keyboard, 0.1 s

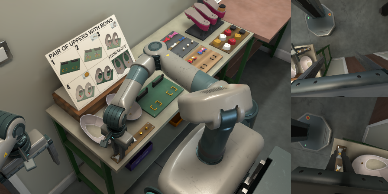R -110 1045 599, -1 100 0, -81 0 58, 22. L -327 793 375, 0 100 0, -65 0 -76, 128. Base. Camera 1072, 0 75 66, 100 0 0

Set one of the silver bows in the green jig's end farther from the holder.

-
